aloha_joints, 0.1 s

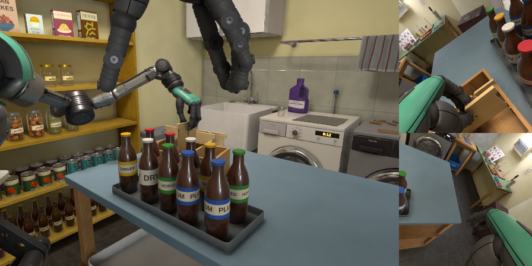R joints 122 83 -81 124 -91 91 -139, 400 -300 356, 0 0 -100, 100 0 0, 96, tips 15 -12 123, 21 106 124, 4 106 125, -13 107 122, -28 104 102. L joints 45 48 -16 88 75 -85 -28, 548 313 165, 0 -3 -100, -73 69 -2, 1, tips 15 -39 124, 24 -55 125, 6 -54 125, -10 -43 56, -22 -42 51. Torso joints 303. Base. Camera 359 -559 368, 25 94 -25, 97 -25 1
[0.790, 0.834, -0.279, 1.538, 1.304, -1.488, -0.493, 0.01, 0.015, -0.039, 0.124, 0.024, -0.055, 0.125, 0.006, -0.054, 0.125, -0.010, -0.043, 0.056, -0.022, -0.042, 0.051, 2.126, 1.453, -1.414, 2.169, -1.586, 1.582, -2.425, 1.00, 0.015, -0.012, 0.123, 0.021, 0.106, 0.124, 0.004, 0.106, 0.125, -0.013, 0.107, 0.122, -0.028, 0.104, 0.102, 0.303, 0.000, 0.000, 0.000]

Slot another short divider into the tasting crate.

[0.760, 0.844, -0.275, 1.576, 1.286, -1.460, -0.490, 0.01, 0.015, -0.047, 0.121, 0.023, -0.050, 0.123, 0.006, -0.050, 0.123, -0.010, -0.044, 0.055, -0.022, -0.041, 0.052, 2.126, 1.453, -1.413, 2.170, -1.586, 1.582, -2.425, 1.00, 0.015, -0.012, 0.123, 0.021, 0.106, 0.124, 0.004, 0.106, 0.125, -0.013, 0.107, 0.122, -0.028, 0.104, 0.102, 0.303, 0.000, 0.000, 0.000]
